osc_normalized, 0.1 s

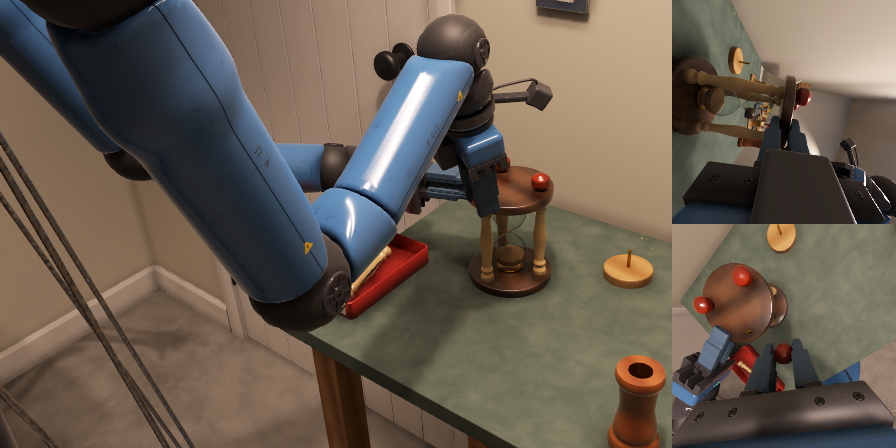R 540 -84 190, 23 6 -97, -36 -92 -15, 24. L 608 4 146, 45 -89 0, 0 0 100, 13. Base. Camera -96 -718 718, 46 72 -52, 79 -60 -12

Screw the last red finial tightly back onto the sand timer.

[0.032, 0.026, 0.018, -0.027, 0.038, 0.093, 0.99, 0.000, 0.000, 0.000, 0.000, 0.000, 0.000, 0.99, 0.000, 0.000, 0.000]
